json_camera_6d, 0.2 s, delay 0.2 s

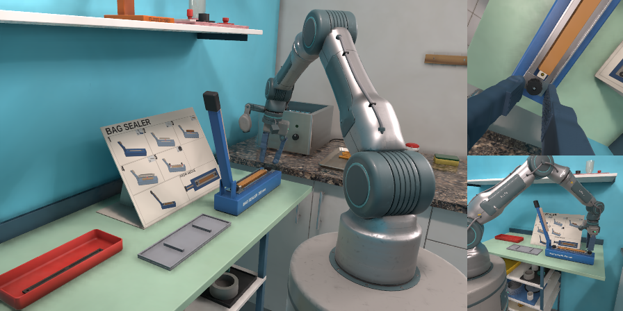R 110 11 1367, -16 93 33, -96 -23 17, 30. Base. Camera 514, 4 -95 -30
{"arm": {"position": [0.110, 0.011, 1.367], "rotation": [-0.237, 0.286, -0.928, -0.958, -0.225, 0.175], "gripper": 0.030}, "base": [0.000, 0.000, 0.000]}

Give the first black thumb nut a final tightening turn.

{"arm": {"position": [0.096, 0.015, 1.335], "rotation": [0.465, 0.304, -0.832, -0.870, -0.017, -0.493], "gripper": 0.030}, "base": [0.000, 0.000, 0.000]}
